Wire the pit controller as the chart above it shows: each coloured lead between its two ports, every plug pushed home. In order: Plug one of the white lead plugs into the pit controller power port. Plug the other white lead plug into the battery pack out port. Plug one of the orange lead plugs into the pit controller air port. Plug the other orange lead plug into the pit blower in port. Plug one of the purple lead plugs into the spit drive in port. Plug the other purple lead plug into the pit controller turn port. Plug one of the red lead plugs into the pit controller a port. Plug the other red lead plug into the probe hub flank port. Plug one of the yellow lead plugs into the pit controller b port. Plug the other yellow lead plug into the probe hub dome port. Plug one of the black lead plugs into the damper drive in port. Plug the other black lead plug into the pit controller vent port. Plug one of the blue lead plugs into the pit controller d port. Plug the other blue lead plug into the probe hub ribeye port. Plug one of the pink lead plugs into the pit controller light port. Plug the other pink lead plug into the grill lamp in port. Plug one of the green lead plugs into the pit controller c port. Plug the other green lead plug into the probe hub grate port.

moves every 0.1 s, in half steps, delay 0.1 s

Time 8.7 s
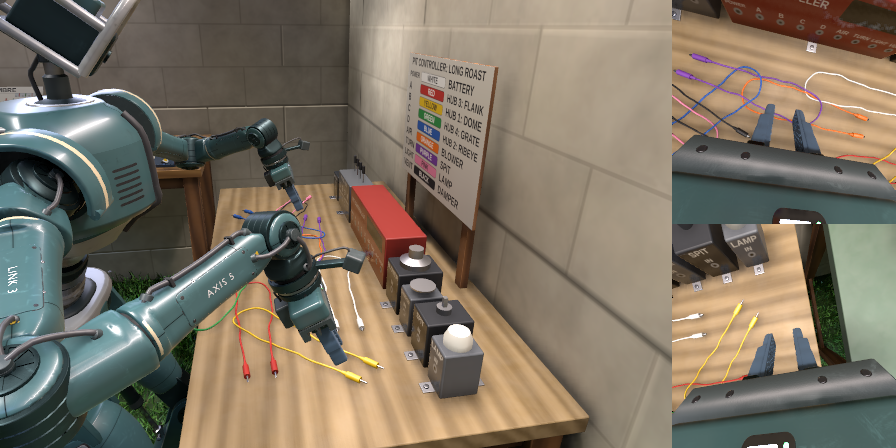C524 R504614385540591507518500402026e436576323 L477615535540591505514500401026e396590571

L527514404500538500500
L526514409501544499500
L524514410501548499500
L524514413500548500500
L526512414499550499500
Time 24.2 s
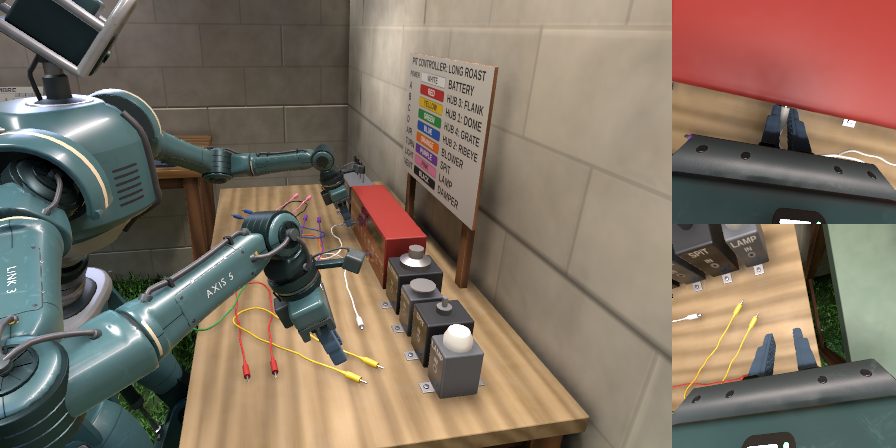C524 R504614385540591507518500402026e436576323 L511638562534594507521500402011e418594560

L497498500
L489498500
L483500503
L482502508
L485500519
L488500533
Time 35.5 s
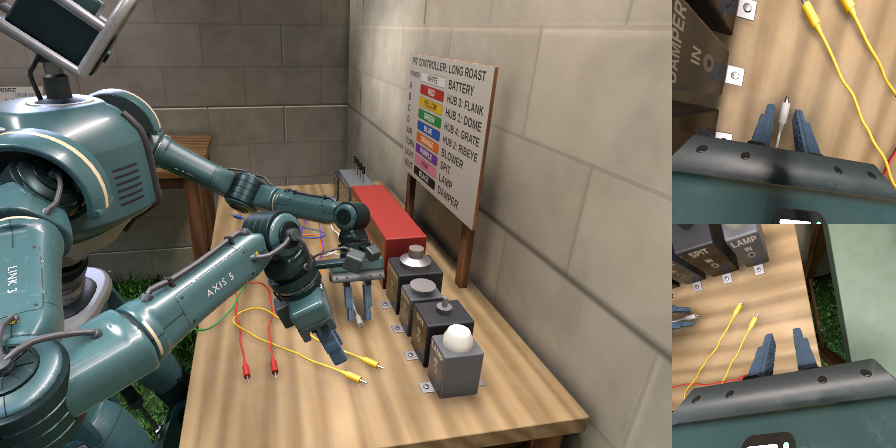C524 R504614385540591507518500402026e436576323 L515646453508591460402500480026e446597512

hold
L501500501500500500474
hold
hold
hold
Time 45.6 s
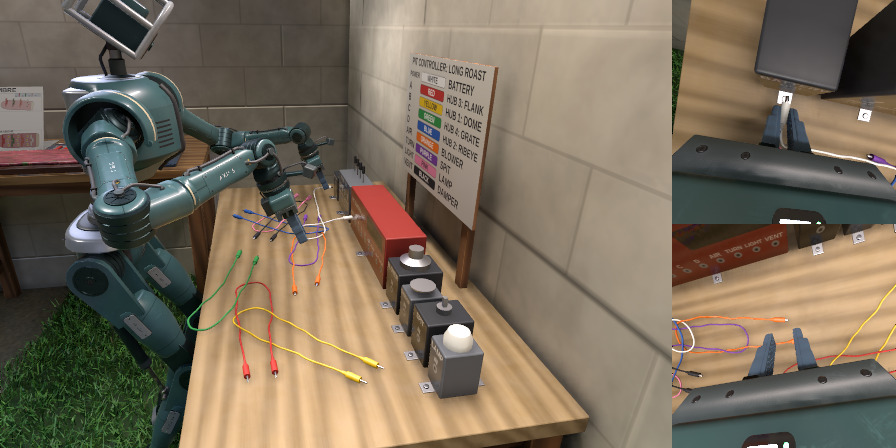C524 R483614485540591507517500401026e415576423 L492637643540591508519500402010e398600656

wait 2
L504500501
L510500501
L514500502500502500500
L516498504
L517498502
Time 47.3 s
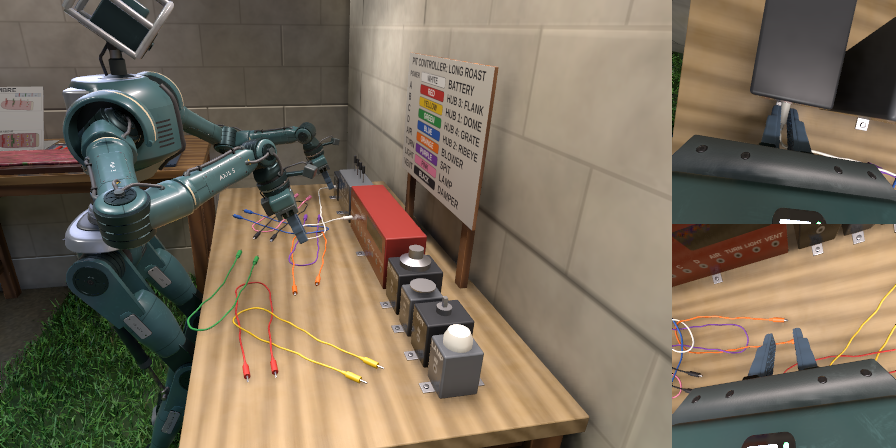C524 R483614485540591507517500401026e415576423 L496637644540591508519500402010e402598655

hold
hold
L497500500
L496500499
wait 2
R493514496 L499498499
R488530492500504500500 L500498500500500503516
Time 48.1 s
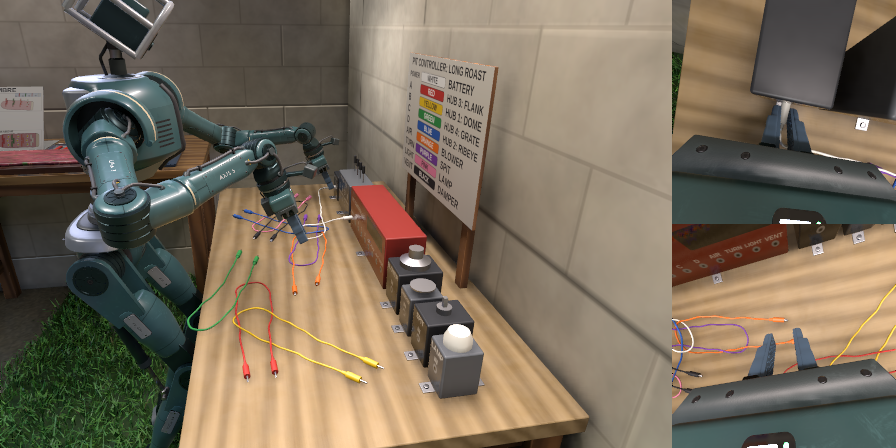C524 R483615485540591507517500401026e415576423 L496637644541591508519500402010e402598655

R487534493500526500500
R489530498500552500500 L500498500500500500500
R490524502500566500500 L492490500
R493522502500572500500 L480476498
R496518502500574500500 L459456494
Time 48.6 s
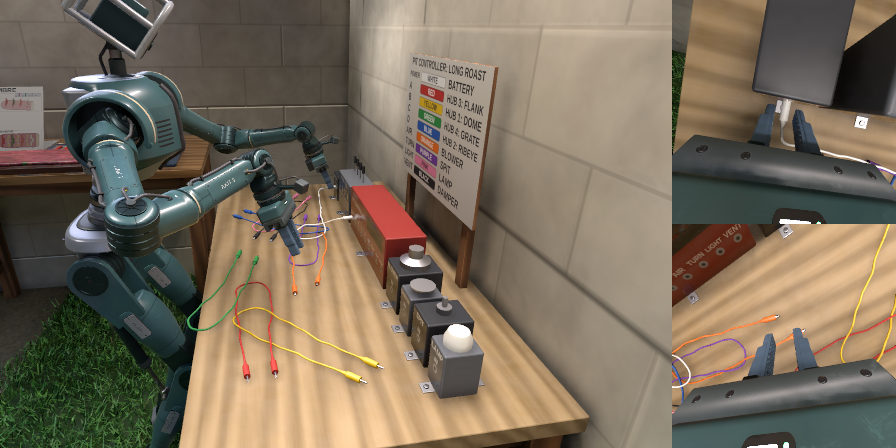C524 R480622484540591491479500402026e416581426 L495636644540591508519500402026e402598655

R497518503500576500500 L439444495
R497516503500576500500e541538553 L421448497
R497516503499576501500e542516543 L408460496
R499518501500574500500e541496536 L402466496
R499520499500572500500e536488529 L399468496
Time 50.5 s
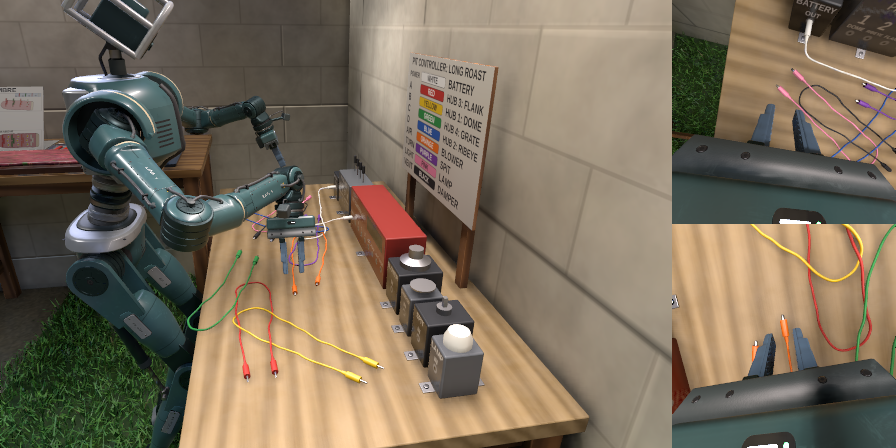C524 R478636483508591460402500481026e433587441 L454616641540591508518500402026e370586675

hold
R501510496501502501500
R501518490501504501500
R502526486501506499500
R502528486501506499500
R503530491
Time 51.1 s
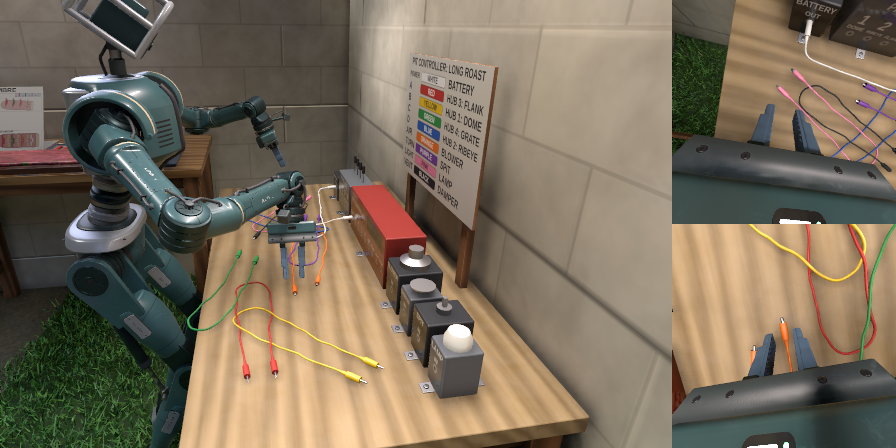C524 R478639481506592460401500484026e432588441 L454616641540591508518500402026e370586675

R501528496
R500522500
R500514500
hold
hold
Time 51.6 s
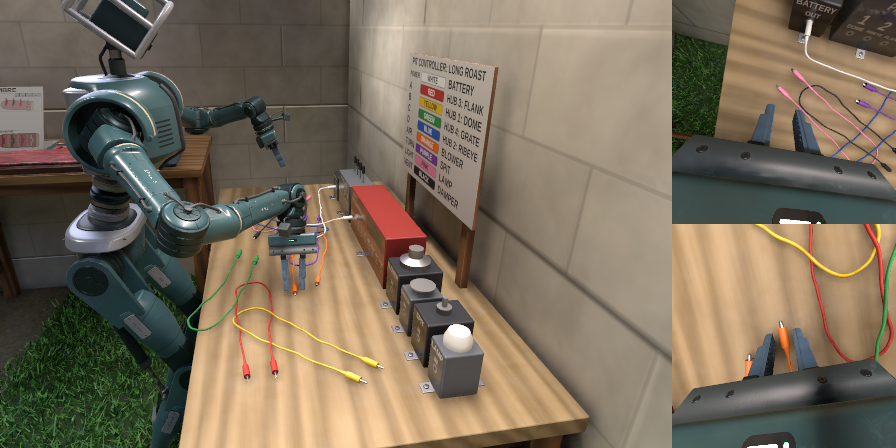C524 R478646480506592460401500485026e431590441 L454616641540591508518500402026e370586675

R500500500500500500474
hold
hold
hold
hold
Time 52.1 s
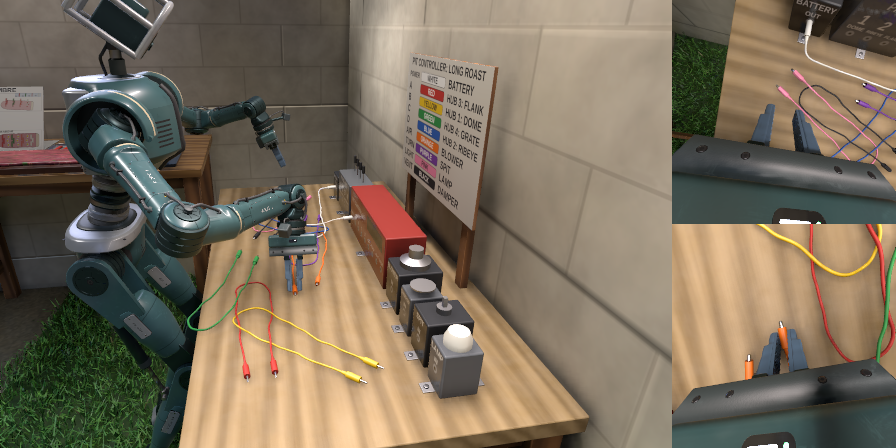C524 R478646480506592460401500485011e431590441 L454616641540591508518500402026e370586675

hold
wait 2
R500482500
R499464501500498500500
R500440503500484500500
R505426510500470500500
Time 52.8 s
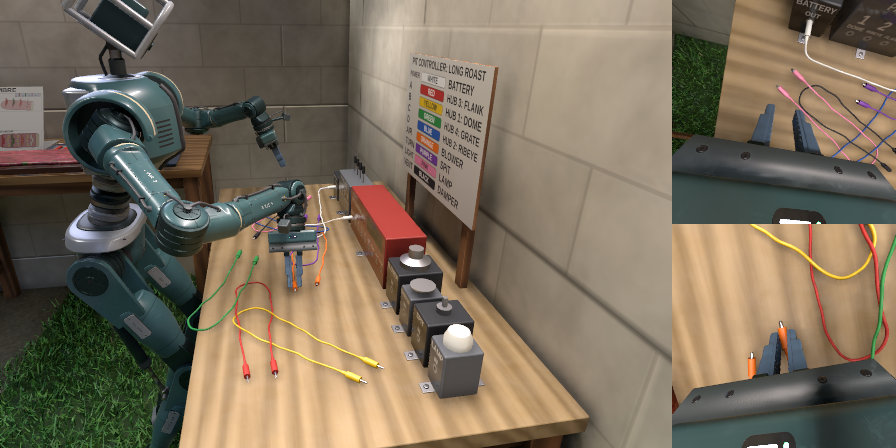C524 R478641480507592461401500483011e431587440 L454616641540591508518500402026e370586675

R516440526500456500500
R528468546499444499500e522482512
R534488557499438499500
R537496560500438500500
R537500560500438500500
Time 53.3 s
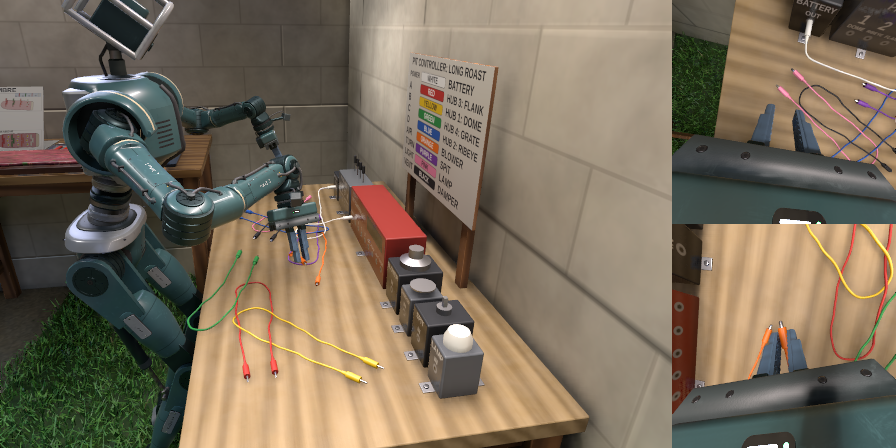C524 R483630488523591466417500445011e435583441 L454616641540591508519500402026e370586675

R537500557500438500500
R537500557500436500500
R540500557501436499500
R540500557501438499500
R541498558501440499500e516488518
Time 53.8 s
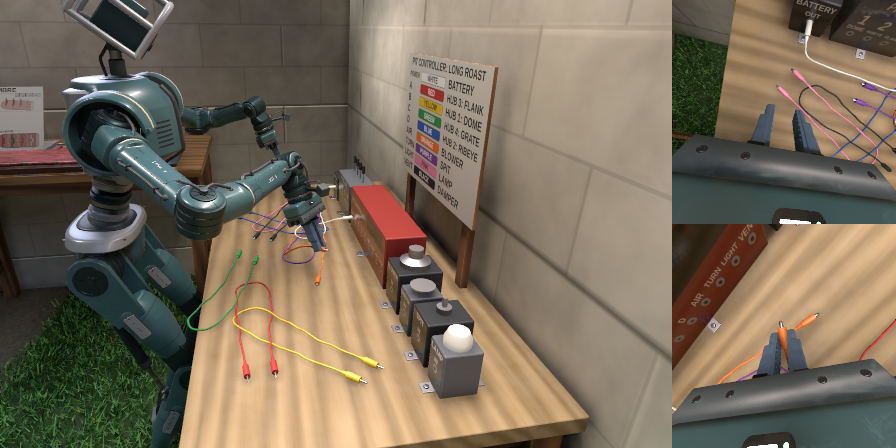C524 R495630505538591486466500406011e440583447 L454616641540591508518500402026e370586675

R546500562500440500500
R550506561500444500500
R554520551501456499500
R553534537501468499500
R543534521500482500500
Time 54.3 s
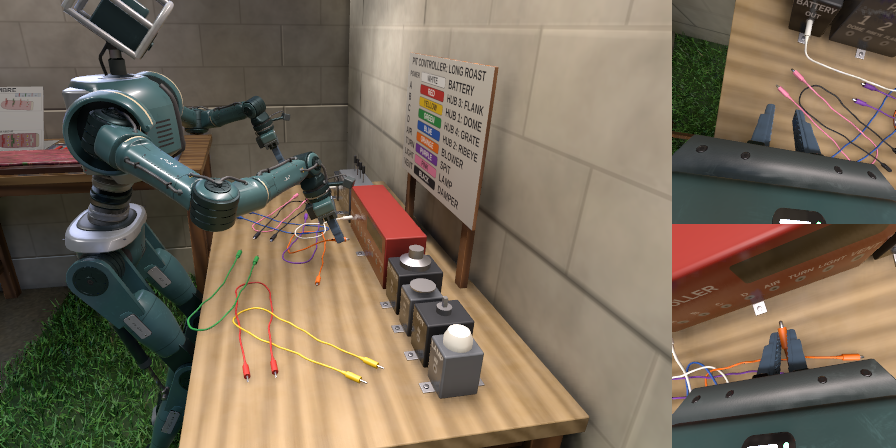C524 R507632519540591504511500401011e444582453 L454616641540591508519500402026e370586675

R530526512
R516514504
hold
hold
hold
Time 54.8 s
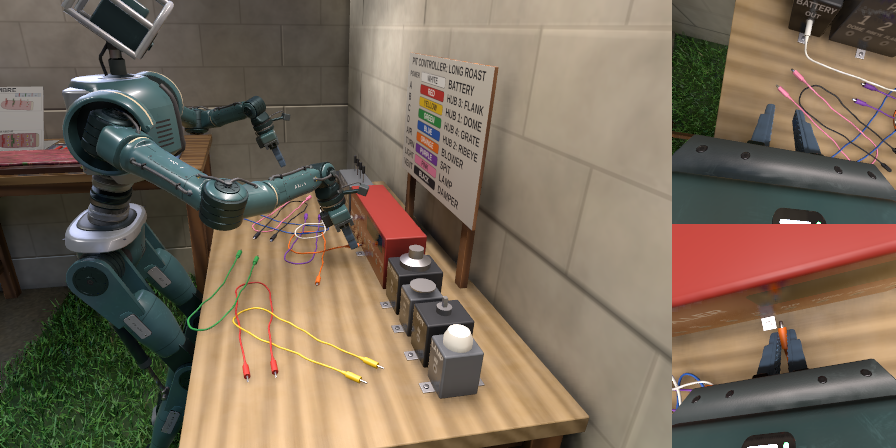C524 R514637522540591508519500402011e446584459 L454616641540591508518500402026e370586675

hold
R501500496
R503500491
R508500486
R509500481500502500500
R507500484
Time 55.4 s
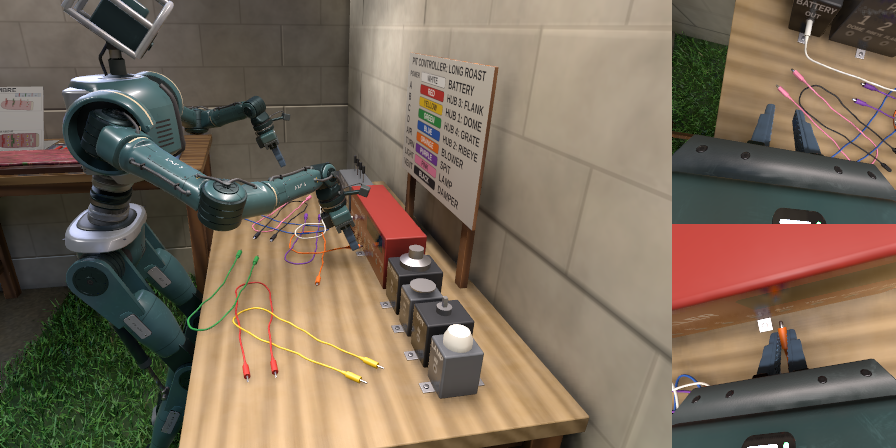C524 R515637520540591507518500402011e446584458 L454616641540591508518500402026e370586675

R504500490
hold
hold
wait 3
R504498501
R510498504
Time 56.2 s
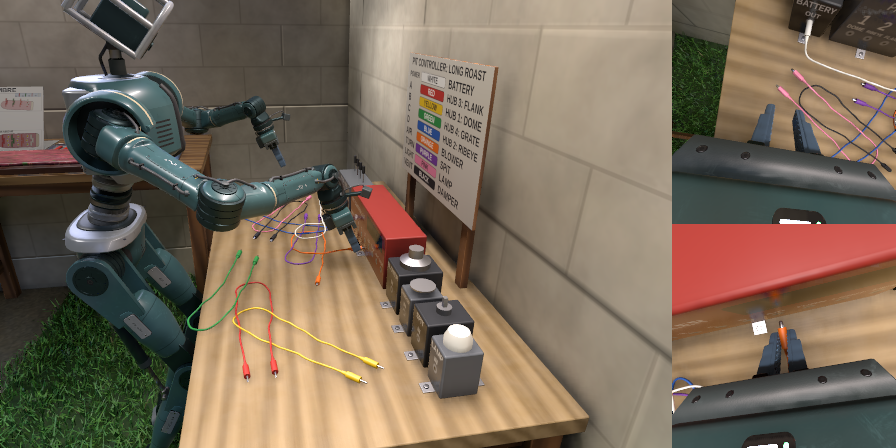C524 R516637518540591507518500402011e446583457 L454616641540591508518500402026e370586675

R514498505
R516498504
R517500502
R517500502
R521500504
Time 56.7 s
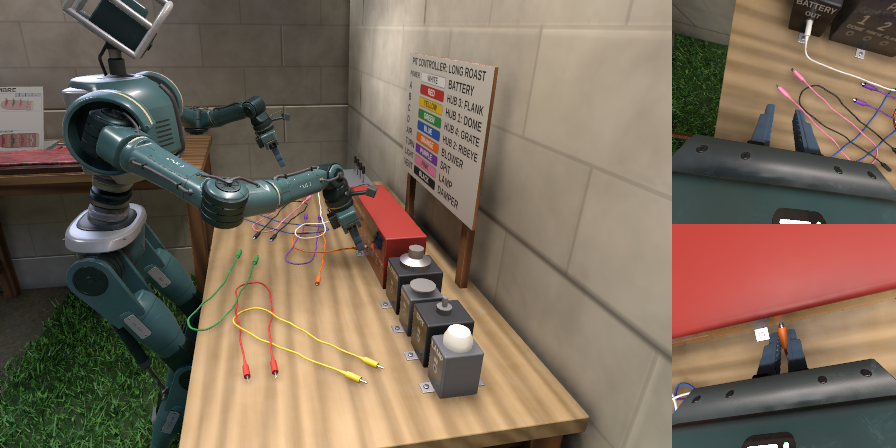C524 R519637519539592507518500402011e447583460 L453616641540591508518500402026e370586675

R524500504
R521500504
hold
R506500500
R499500499
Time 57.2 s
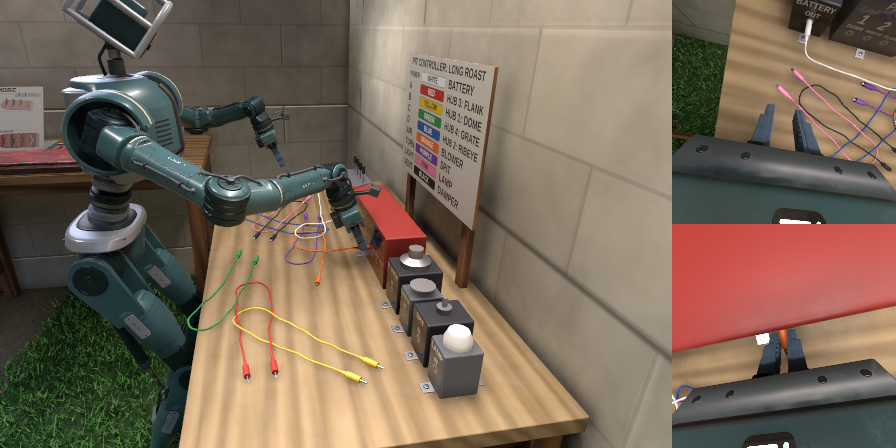C524 R520637519538592507518500402011e448583462 L453616641540591508518500402026e370586675

R496500499
hold
hold
R500500500
R501500501500500500515
R503500500
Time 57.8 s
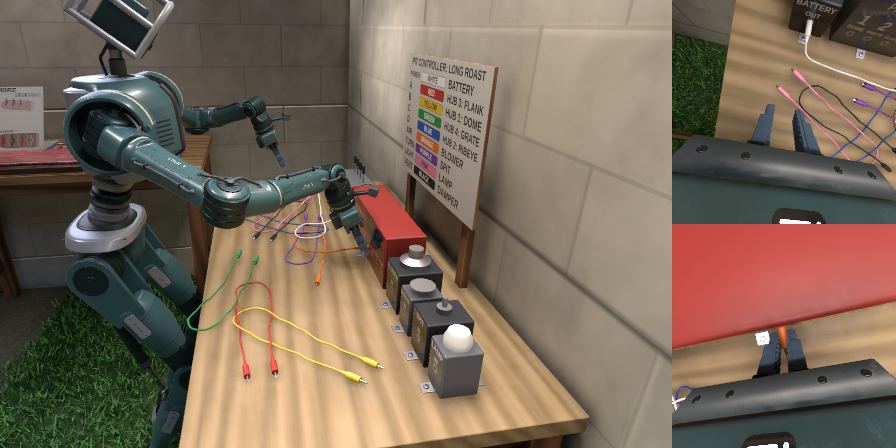C524 R520637519540591507518500402011e447583461 L454616641540591508518500402026e370586675

hold
hold
R497496500
R490486499e500488489
R481474493500502500500
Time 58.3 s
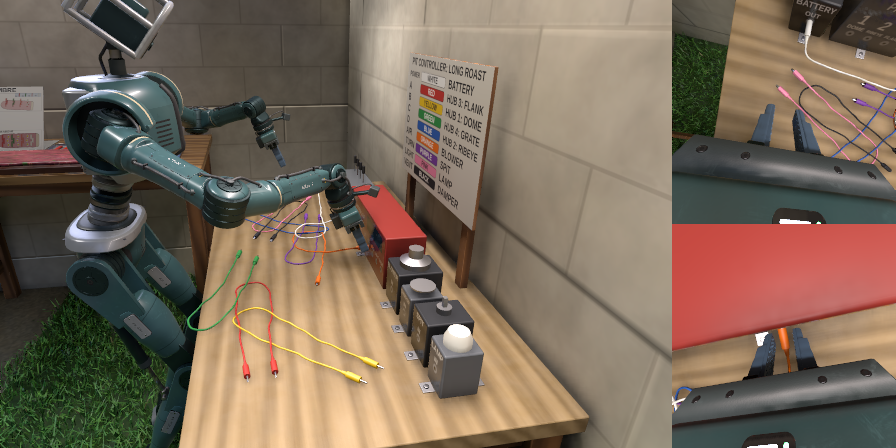C524 R520637519540591507518500402026e447583461 L454616641540591508518500402026e370586675

R473464488500520500500
R467464483500542500500
R467474474500556500500
R469488468499562501500
R472500465499566501500
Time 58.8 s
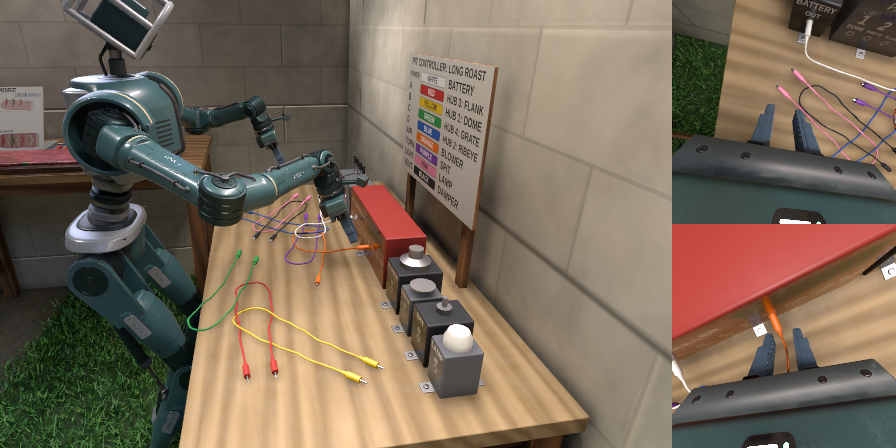C524 R513629516541591497492500400026e446581457 L454616641540591508518500402026e370586675

R471502467500568500500e503504508
R474502467501568501500
R476502467500568500500
R476504467499568501500
R476502467499568501500
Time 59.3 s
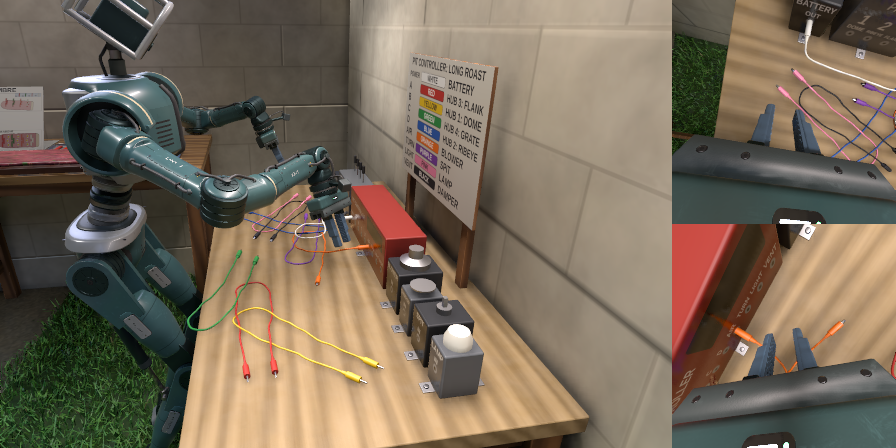C524 R506629507531591474435500424026e447583459 L454616641540591508518500402026e370586675

R478502465500568500500
R478504462500566500500e501496501
R475504460500564500500e504476490
R475506457500564500500e504466481
R473518456500556500500e498478476
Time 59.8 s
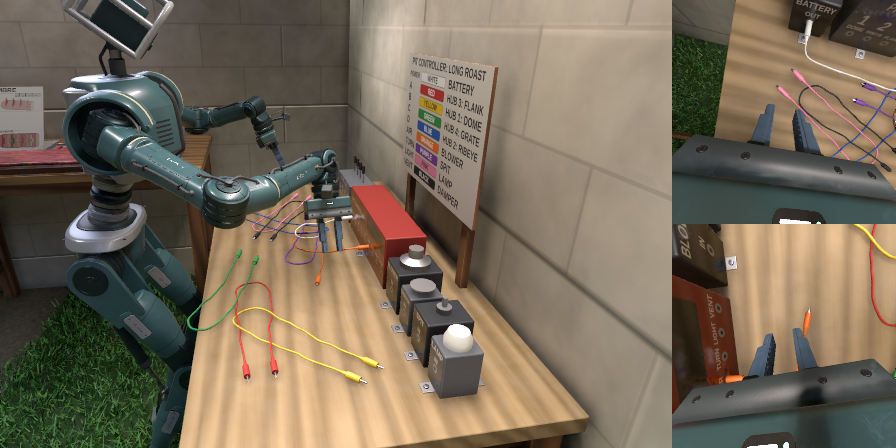C524 R499630497510591460403500476026e447583460 L454616641540591508518500402026e370586675

R472526457500544500500e489498473
R475526465500524500500
R481522477501508501500
R490512490
hold
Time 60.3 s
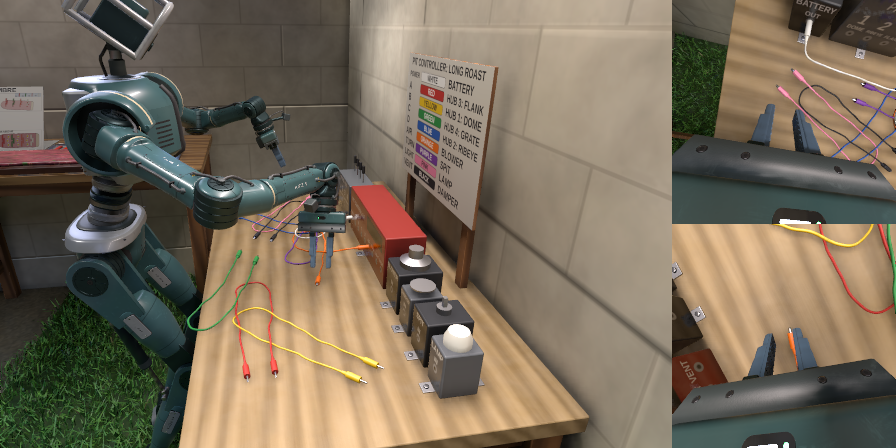C524 R492636487497591460400500509026e444581453 L454616641540591508518500402026e370586675

R500500500
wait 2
R499508507
R496518516
R495526520
R495530517
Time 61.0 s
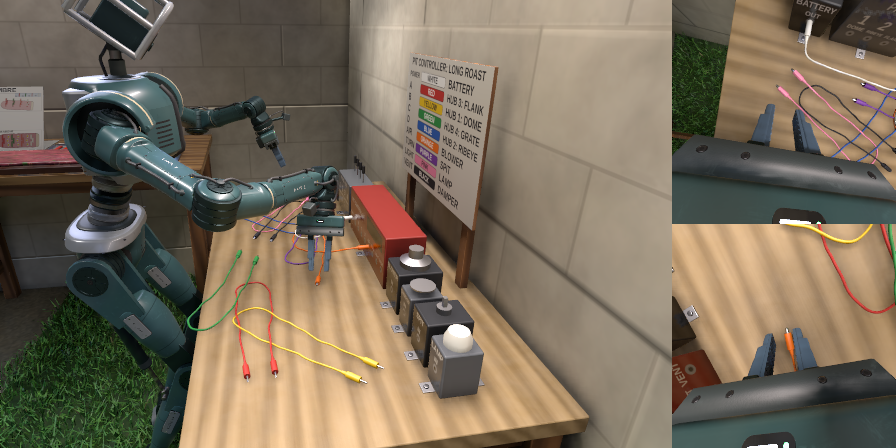C524 R492638489496591460400500508026e445583455 L454616641540591508519500402026e370586675

R498532511
R499530504
R500522500
R500514500
hold
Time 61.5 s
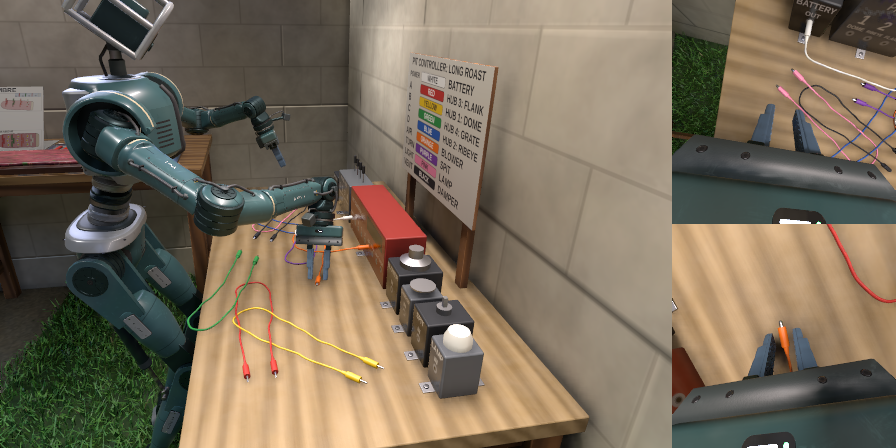C524 R491645491496591460400500508026e444586457 L454616641540591508518500402026e370586675

R500502500
R500500500499500499474
hold
hold
hold
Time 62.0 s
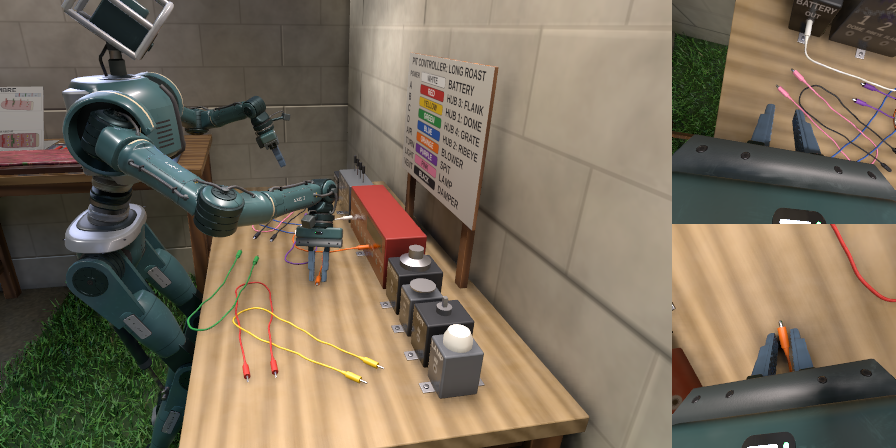C524 R491646491497591459400500508015e444586457 L454616641540591508518500402026e370586675

hold
hold
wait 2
R500482500
R500464500500496500500
R500444497500480500500
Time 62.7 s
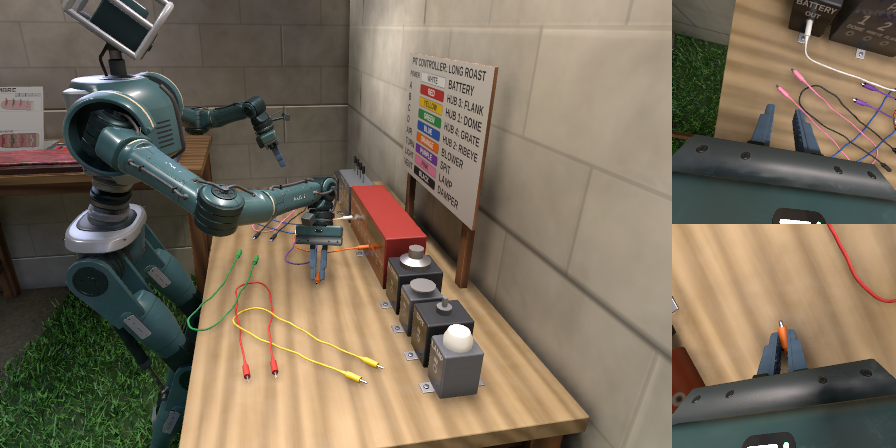C524 R491643491497591459400501508010e445586457 L454616641540591508518500402026e370586675

R500434494499462501500e499460472
R510442487500446500500
R521462478500434500500
R529482469500430500500
R536492465500430500500
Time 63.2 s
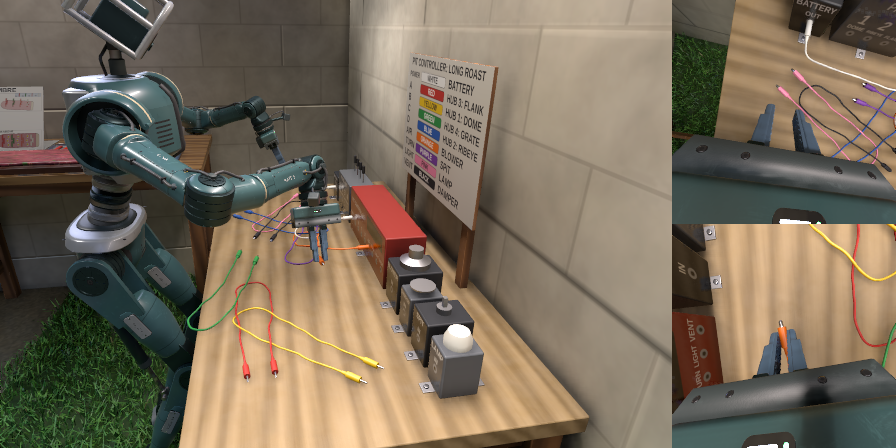C524 R495630487518591463409500458010e441577446 L454616641540591508518500402026e370586675

R537498464500430500500
R539498462500430500500
R537500461500430500500
R539500462500430500500e465478459
R539500462500432500500
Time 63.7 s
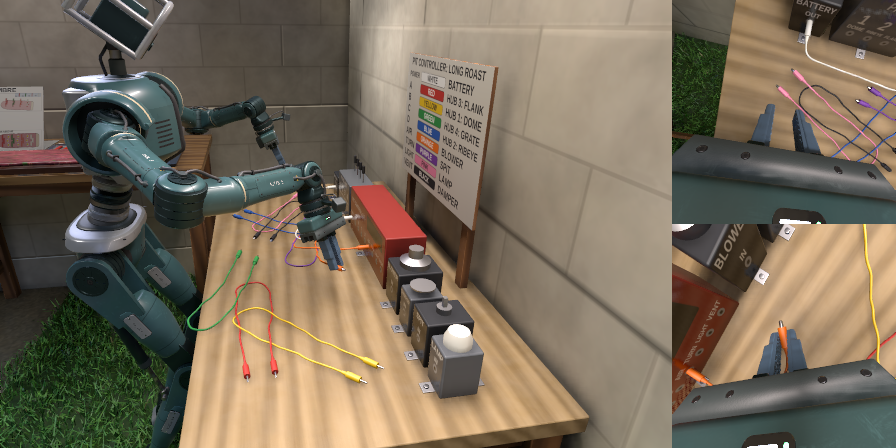C524 R504630477535591479448500415010e434573436 L454616641540591508518500402026e370586675

R543498461500434500500
R547502459500434500500
R548506460500436500500
R553520470499448499500
R555532483499460499500
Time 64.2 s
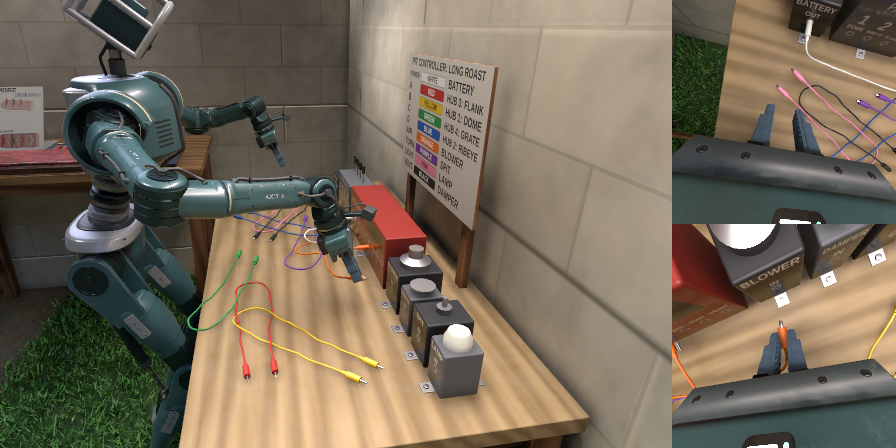C524 R517632466540592504508500400010e429571431 L453616641540591508518500402026e370586675

R547534497499478499500
R533526503500492500500
R516512504
hold
R500500500499500499500
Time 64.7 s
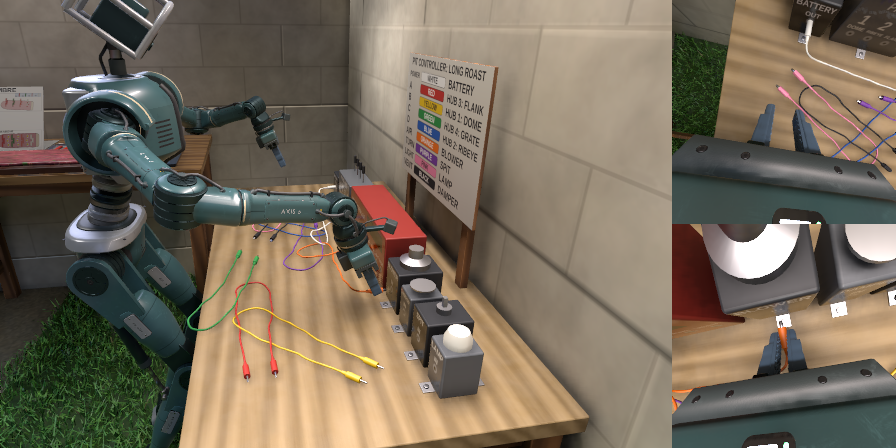C524 R525637466539592508518500402010e434574436 L454616641540591508518500402026e370586675

hold
hold
hold
hold
hold
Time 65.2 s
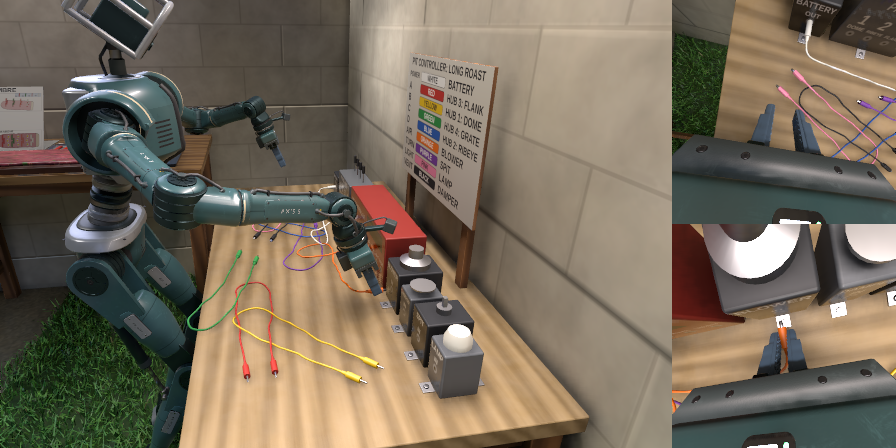C524 R525637466540591507518500402010e434574436 L454616641540591508518500402026e370586675

hold
hold
hold
hold
hold
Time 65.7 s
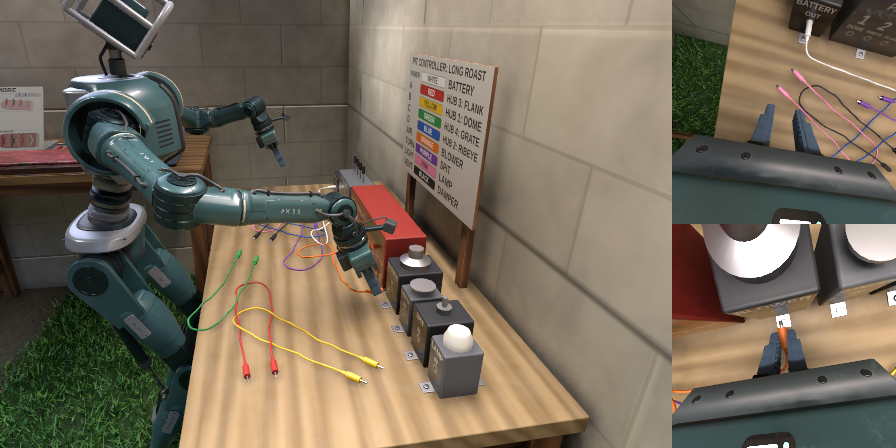C524 R525637466540591507518500402010e434574436 L454616641540591508518500402026e370586675

hold
hold
hold
hold
hold
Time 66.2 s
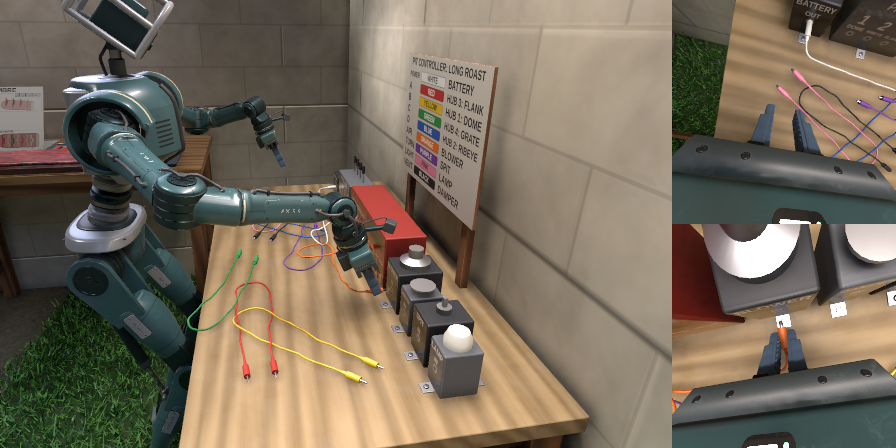C524 R525637466540591507518500402010e434574436 L454616641540591508518500402026e370586675

hold
hold
R506500500
R513500501
R517498502
R517498502
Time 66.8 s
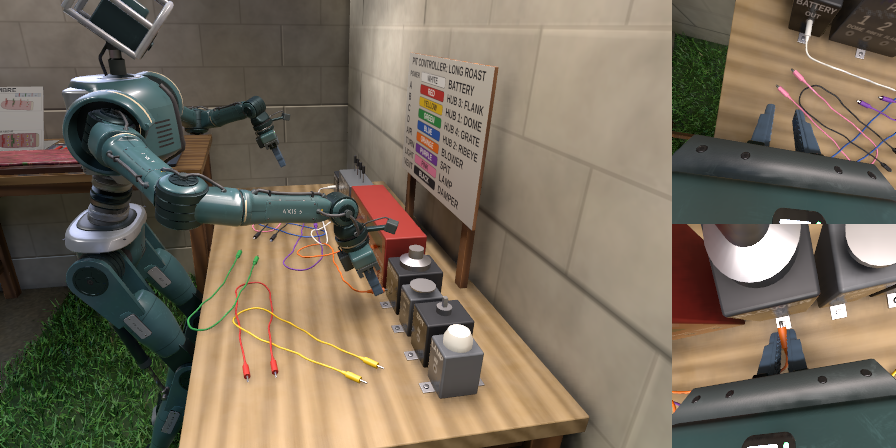C524 R526637466540591507518500402010e435574437 L454616641540591508518500402026e370586675

R516500504
R517500502
R521500504
R524500504
R521500504
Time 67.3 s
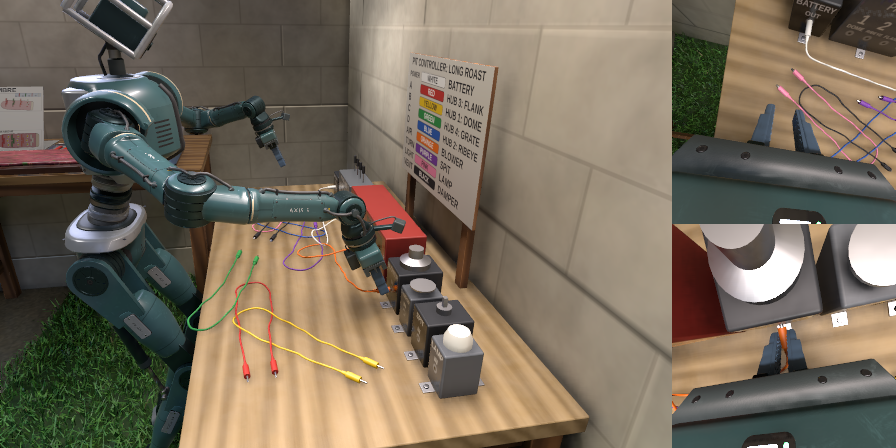C524 R529637466538592507519500402010e437575440 L453616641540591508518500402026e370586675

hold
R504500501
R496500499
hold
R494498500
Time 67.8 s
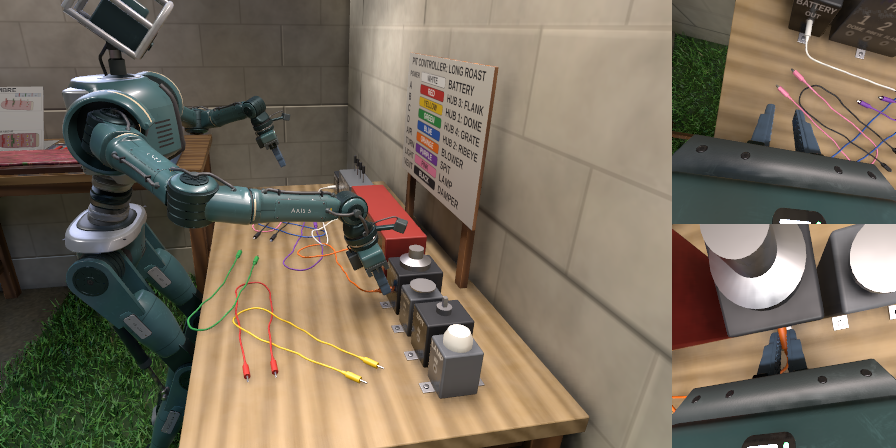C524 R530637467540592507518500402010e437575440 L454616641540591508519500402026e370586675

hold
hold
hold
R500500500
R503500500501500501516
hold
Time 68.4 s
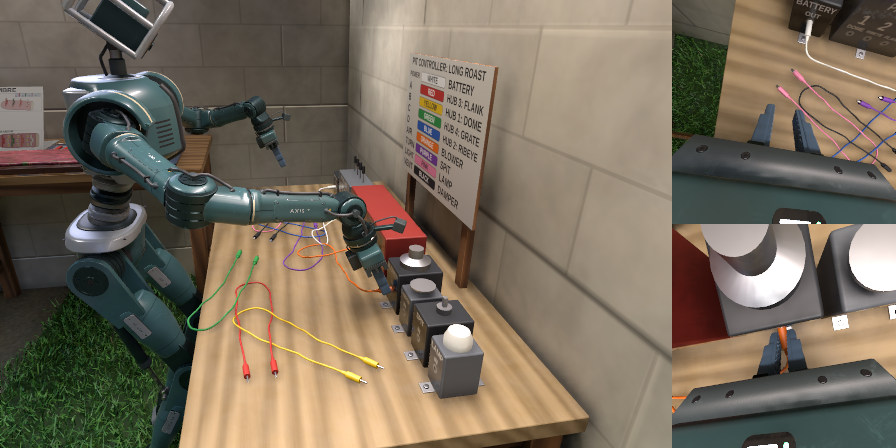C524 R530637467540591507518500402010e437575440 L454616641540591508518500402026e370586675

R503500500500500500500
hold
R499498501500500500491
R489486500e491486486
R476472499500502500500
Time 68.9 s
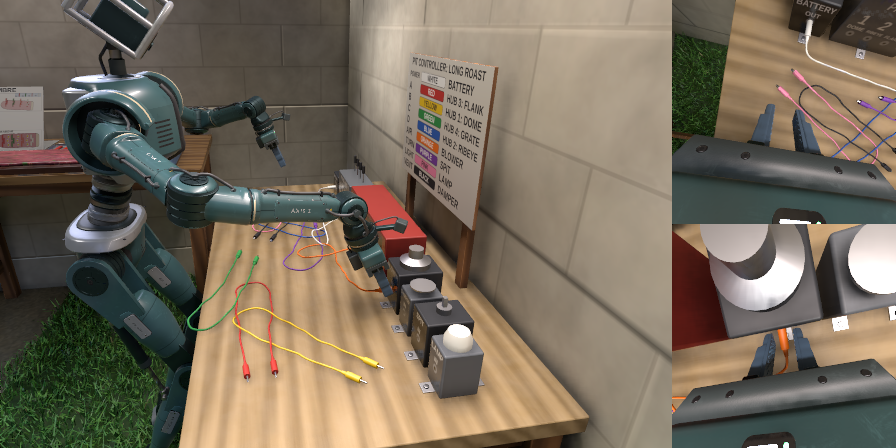C524 R530637467540591508518500402020e437574440 L454616641540591508518500402026e370586675

R455460510499508504500
R437462529499516510500
R425476547499522513500
R420496559499526516500
R417504565499528518500
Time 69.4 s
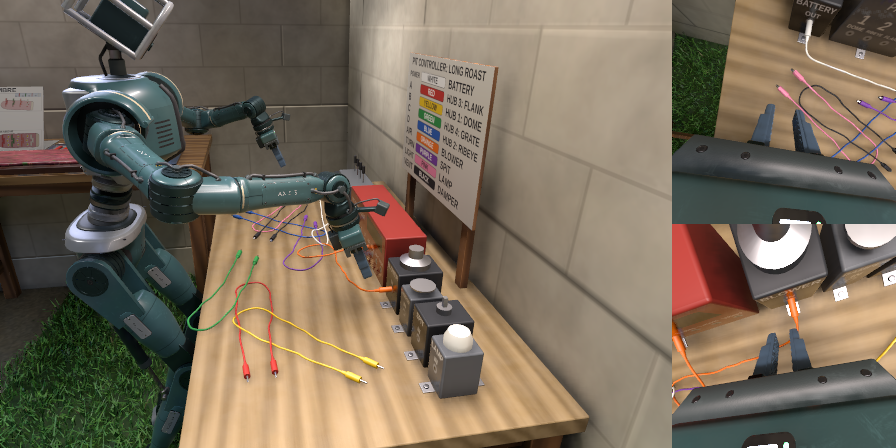C524 R515629474534594502505500400017e433570434 L454616641540591508518500402026e370586675

R417506565501528520500
R417506565501530520500e512498511
R417508565502530518500
R418506566503528517500
R416510566503526517500
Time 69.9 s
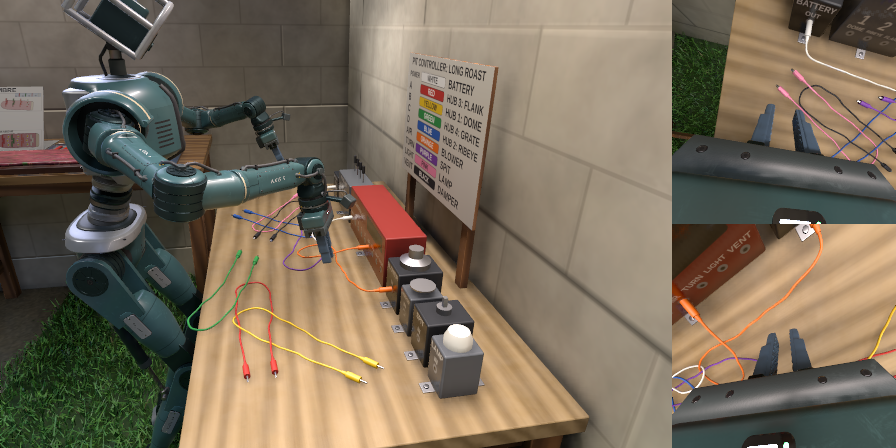C524 R493630492519598496479500402017e435571437 L454616641540591508519500402026e370586675

R421520560503522514500
R431530553503516511500
R450530535
R469524521
R486512509
